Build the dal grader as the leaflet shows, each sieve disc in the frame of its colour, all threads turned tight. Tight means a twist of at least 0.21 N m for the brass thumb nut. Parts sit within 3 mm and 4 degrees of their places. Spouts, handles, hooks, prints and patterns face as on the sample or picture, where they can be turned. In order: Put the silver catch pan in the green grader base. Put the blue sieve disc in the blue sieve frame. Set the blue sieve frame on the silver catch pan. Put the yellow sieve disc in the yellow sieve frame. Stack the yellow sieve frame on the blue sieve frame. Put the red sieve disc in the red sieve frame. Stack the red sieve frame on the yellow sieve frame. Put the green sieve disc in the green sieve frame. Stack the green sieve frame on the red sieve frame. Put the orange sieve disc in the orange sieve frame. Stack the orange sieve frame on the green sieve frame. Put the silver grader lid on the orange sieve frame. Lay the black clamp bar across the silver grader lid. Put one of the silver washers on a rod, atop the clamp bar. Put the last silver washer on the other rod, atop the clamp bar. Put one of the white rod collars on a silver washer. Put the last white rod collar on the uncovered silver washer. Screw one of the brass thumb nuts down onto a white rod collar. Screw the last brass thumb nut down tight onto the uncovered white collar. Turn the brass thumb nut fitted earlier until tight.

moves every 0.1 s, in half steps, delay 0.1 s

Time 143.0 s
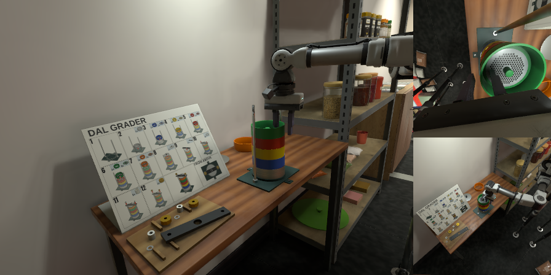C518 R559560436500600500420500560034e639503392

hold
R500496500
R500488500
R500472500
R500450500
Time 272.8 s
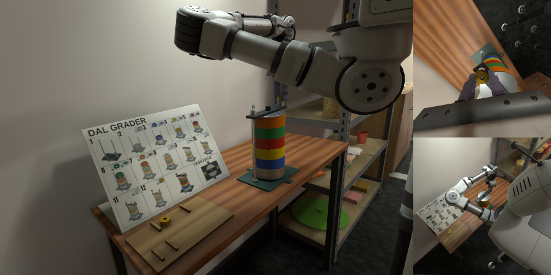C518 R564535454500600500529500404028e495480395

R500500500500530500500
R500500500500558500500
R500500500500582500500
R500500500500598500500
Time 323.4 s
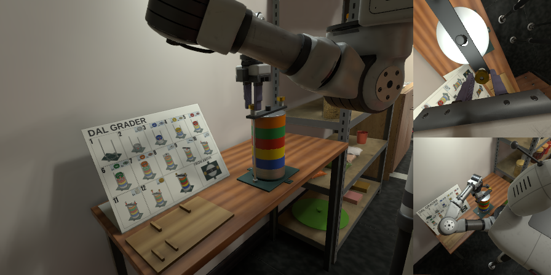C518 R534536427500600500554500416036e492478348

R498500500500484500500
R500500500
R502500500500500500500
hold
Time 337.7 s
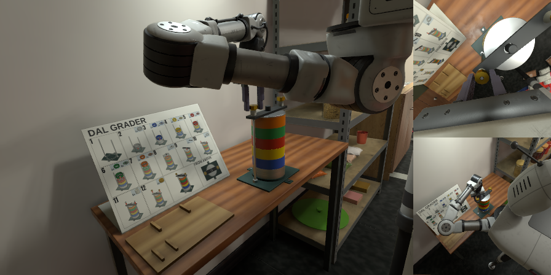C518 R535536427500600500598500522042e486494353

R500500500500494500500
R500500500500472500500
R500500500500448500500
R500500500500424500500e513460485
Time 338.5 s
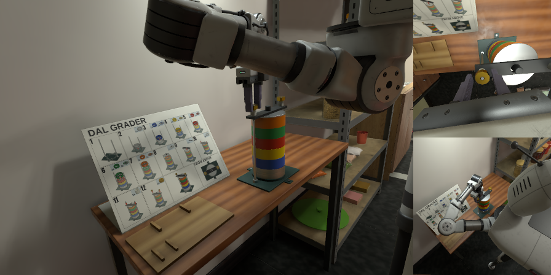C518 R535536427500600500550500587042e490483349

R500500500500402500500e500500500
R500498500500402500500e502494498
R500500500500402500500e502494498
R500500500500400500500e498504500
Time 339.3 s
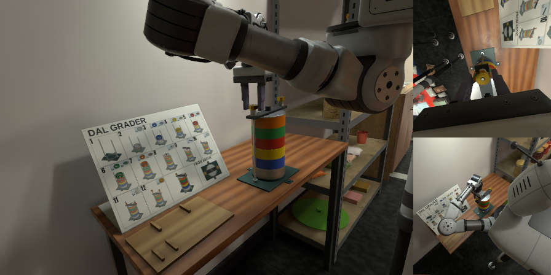C518 R535536427501600500418500558042e490482349

R500500500500404500500e498506500
R500500500500418500500e498506502
R500500500500440500500
R500500500500468500500
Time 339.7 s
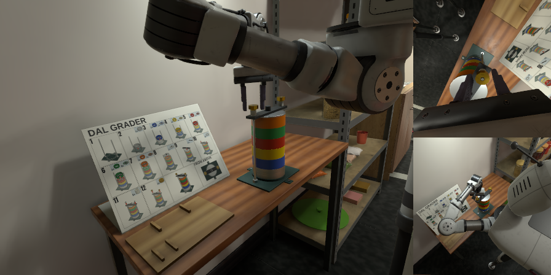C518 R535536427500600500400500492042e490482348

hold
R500500500500498500500
hold
hold
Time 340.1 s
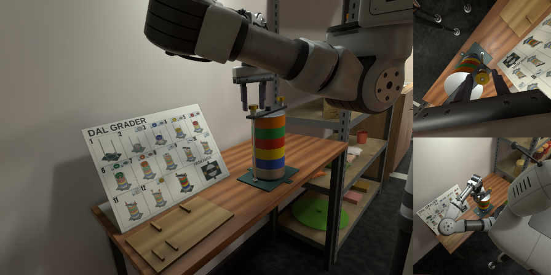C518 R535536427500600500401500487042e491481348

R500500500500502500460
R500500500500500500460
R500500500500500500460
hold
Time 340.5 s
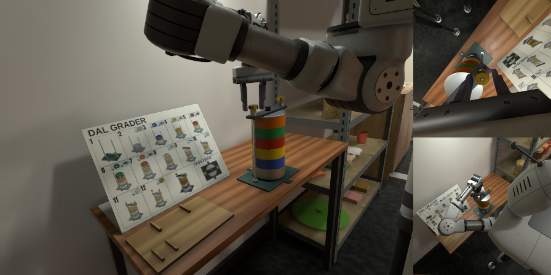C518 R535536427500600500401500487037e491482348

R500500500500500500470
hold
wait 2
R500500500500502500500
R500500500500508500500
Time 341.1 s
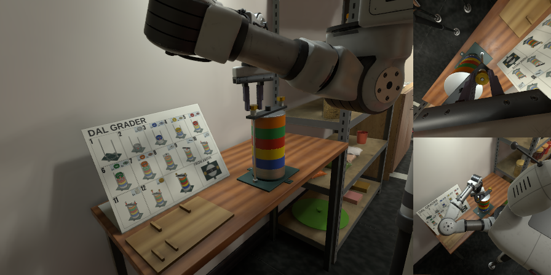C518 R535536427500600500401500487028e491482348

R500500500500512500500
R500500500500516500500
R500500500500516500500
hold
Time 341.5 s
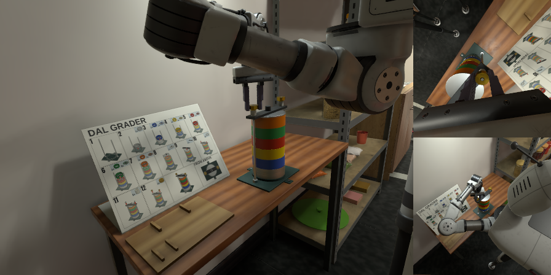C518 R535536427500600500400500496028e490483349

hold
R500500500500502500514
hold
hold
hold
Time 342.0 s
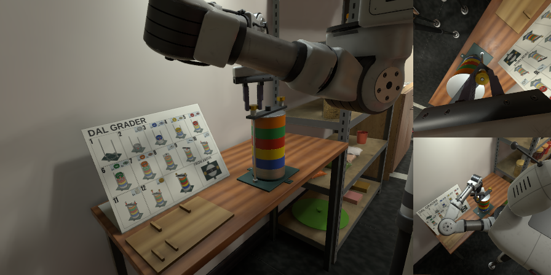C518 R535536427500600500400500497037e490483349

R500500500500502500500
hold
R500498500
R500488500
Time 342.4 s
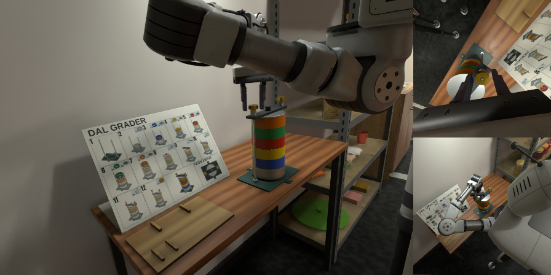C518 R535536427500600500400500498042e490484349

R502474500
R504456504500496500500
R511448511500490500500
R526464524500478500500e501482542
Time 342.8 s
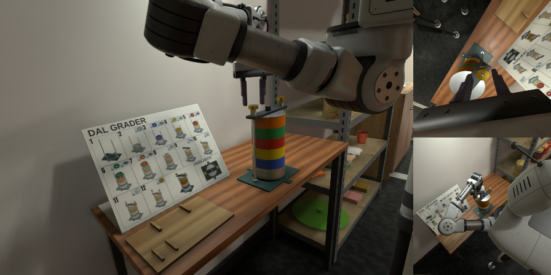C518 R535529428500600500400500496042e491480350

R538486534500468500500e496490560
R543498539500464500500e495498571
R543500539500464500500e499498570
R543500539500464500500e499504572
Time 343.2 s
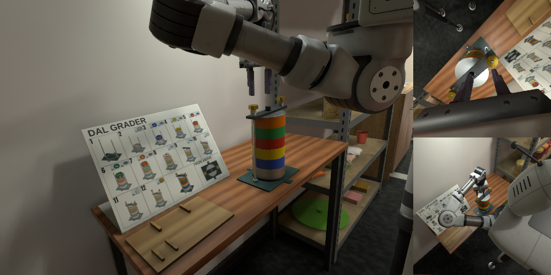C518 R543526435500600500404500473042e490478364

R543500539500464500500e505500570
R545500539500464500500e505504570
R545500539502464500500e510498565
R543500537502464500500e514494561
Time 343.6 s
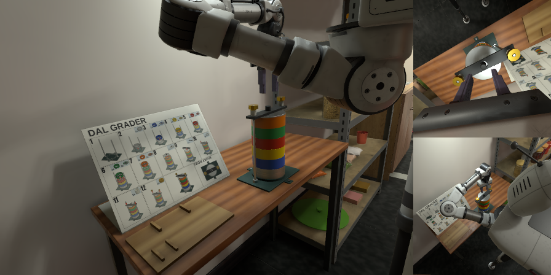C518 R553526444500600500415500448042e492478380

R543500537500464500500e514500563
R543504537500464500500e518500561
R536514536500468500500e516508557
R524532523502478500500e503528542
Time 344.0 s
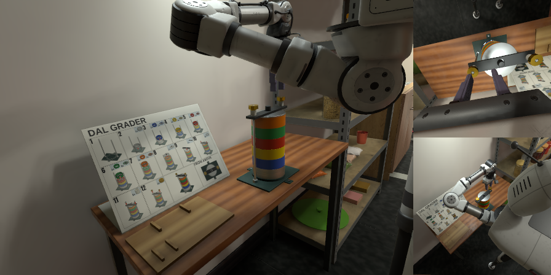C518 R562526452499600500432499427042e496478393

R511546509
R504542502500498498500
R502528500
R500514500
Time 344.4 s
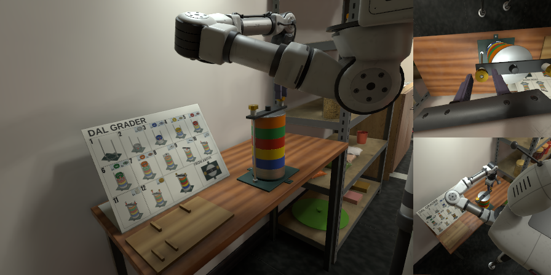C518 R564535454500600500437500422042e495484397

hold
hold
R500498500500500500460
R500500500500500500460
R500500500500500500460
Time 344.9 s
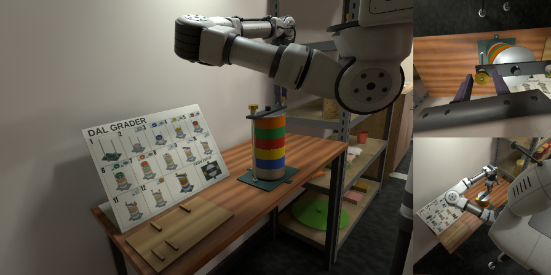C518 R564536454500600500437500422042e494484397

hold
R500500500500500500463
hold
hold
R498500500500516500500
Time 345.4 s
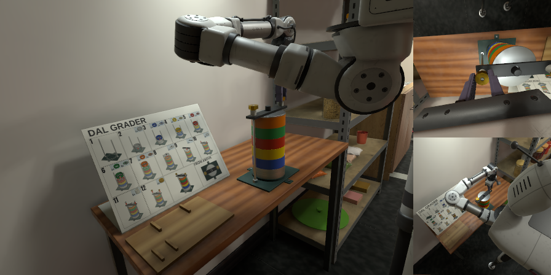C518 R564536454500600500437500422027e494484397

R498500500500542500500
R498500500500568500500
R500500500500590500500e495536514
R500500500500600500500
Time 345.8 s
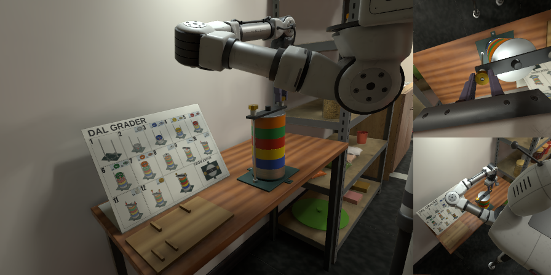C518 R564536454500600500413500451027e493490399

R500500500500604500500e498514506
R500500500500604500500e500502502
R500500500500604500500e500500500
R502500500500604500500e500500500
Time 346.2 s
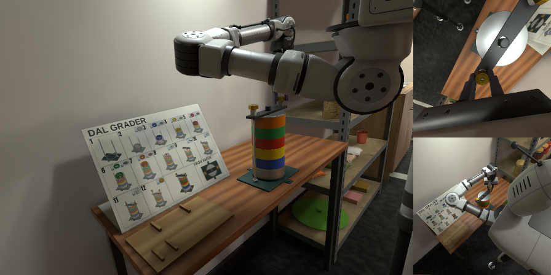C518 R564536454500600500403500525027e493493400

R502500500500604500500e502494500
R502500500500606500500e500496498
R502500500500606500500e500508504
R504500500500588500500e502498502
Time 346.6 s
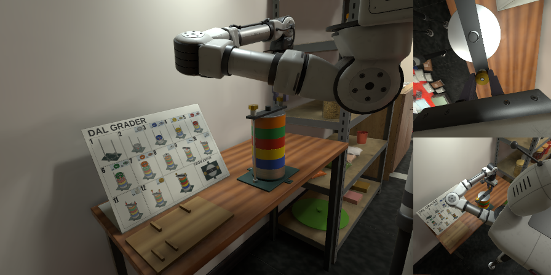C518 R564536454500600500448500586027e493493400

R504500498500560500500e502490498
R504500498500542500500
R504500498500536500500
R504500498500536500500
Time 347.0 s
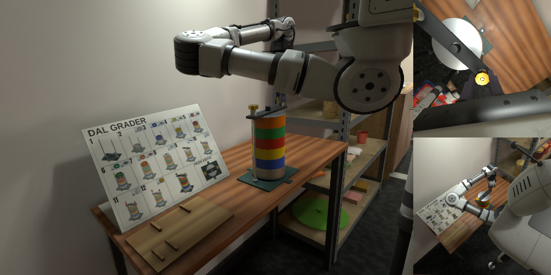C518 R564536454500600500488500599027e493493400

R504500498498536500500
R504500498498538500500e500498500
R504500498500538500500e501478492
R504500498500536500500e502482494
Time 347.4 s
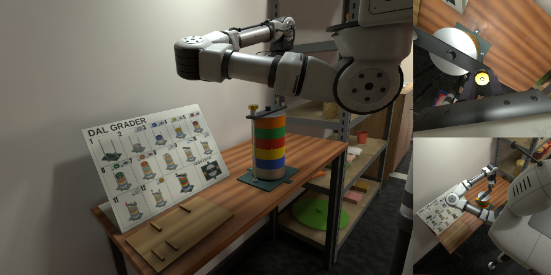C518 R564536454500600500518500598027e493493400

R504500498498536500500
R504500496498536498500
R504500496498536498500
R504500496500538500500e500500500
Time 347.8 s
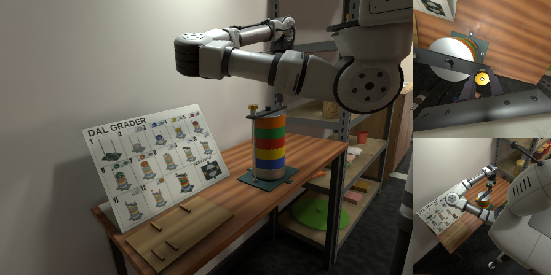C518 R564536454500600500539500592027e493494401

R504500496500538500500e501480492
R504500496498536500500e499484492
R504500496498536498500
R500500500500488500500
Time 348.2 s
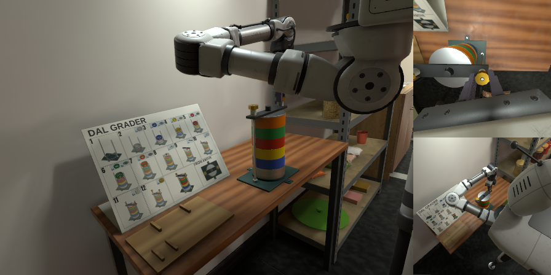C518 R564536454500600501561500579027e493492400

hold
hold
hold
hold
R500500500500504500500
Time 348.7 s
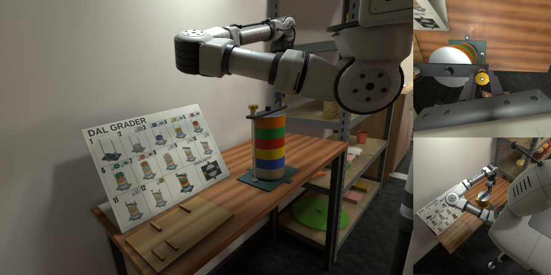C518 R564536454499600501555500584027e493491399

R500500500500510500500
R500500500500512500500
R500500500500512500500
R500500500500510500500
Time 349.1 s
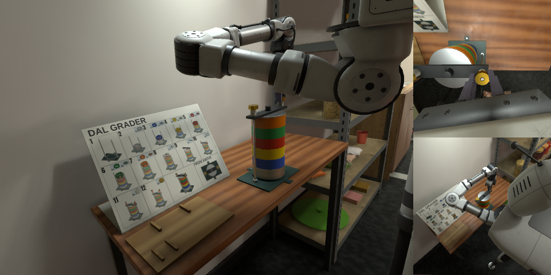C518 R564536454499600501559500581027e493492400

hold
hold
R500500498500504500519
hold
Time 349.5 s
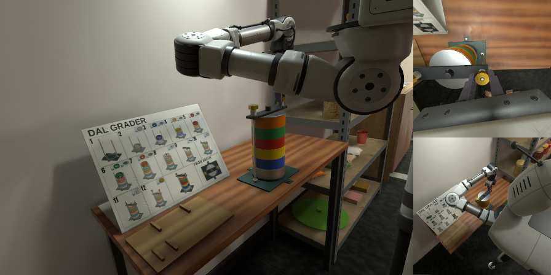C518 R564536454500600501561500580027e493493400

hold
R500500500
hold
hold
R500494500
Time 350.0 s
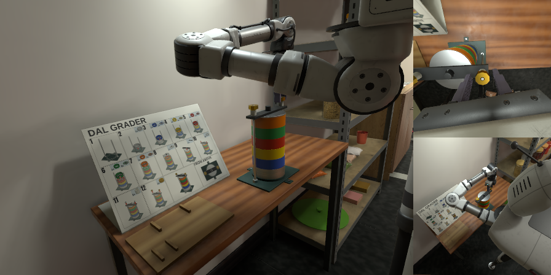C518 R564536454500600501562500579046e493493400

R500484500
R502468498
R504450496
R515440485
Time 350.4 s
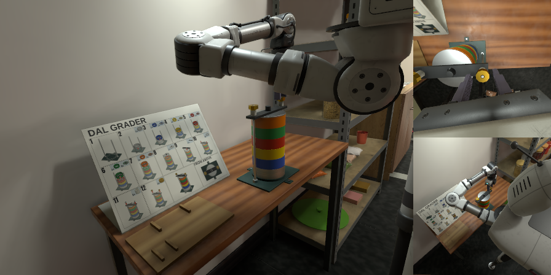C518 R564531454499600501562500579046e494490400

R532438466e514458501
R543448453e514458499
R543462451e514466501
R535476460e510476501
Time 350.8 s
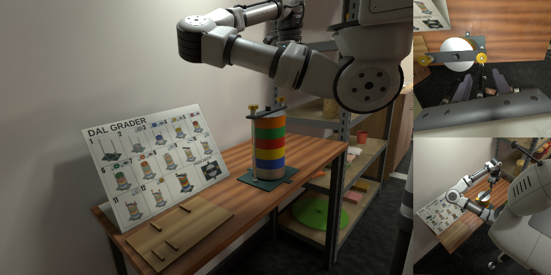C518 R571519446499600501562500579046e497482400

R524484472
R515492485
hold
R500500500
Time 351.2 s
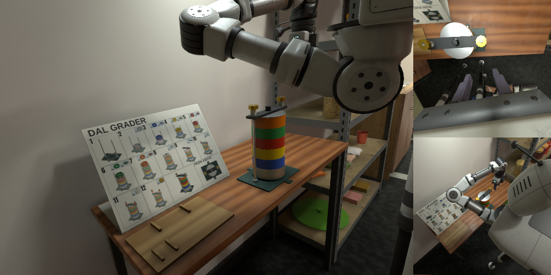C518 R575516441499600501562500579046e498479400

hold
hold
hold
hold
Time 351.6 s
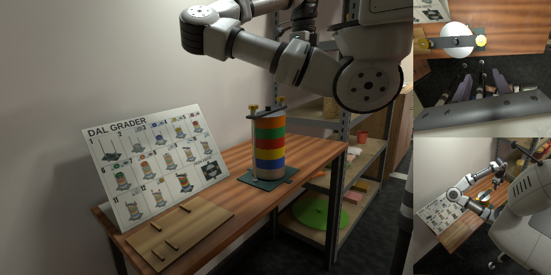C518 R575516441499600501562500579046e498480400

hold
hold
hold
hold
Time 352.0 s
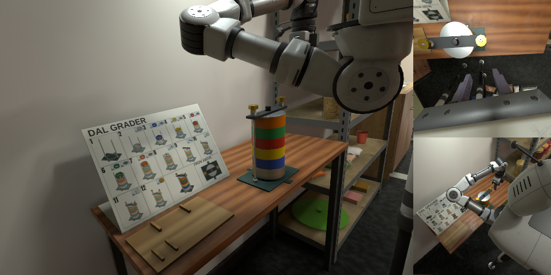C518 R575516441499600501562500579046e498480400

hold
hold
hold
hold
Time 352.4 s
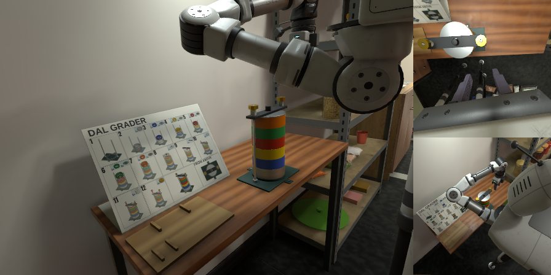C518 R575516441499600501562500579046e498480400

done
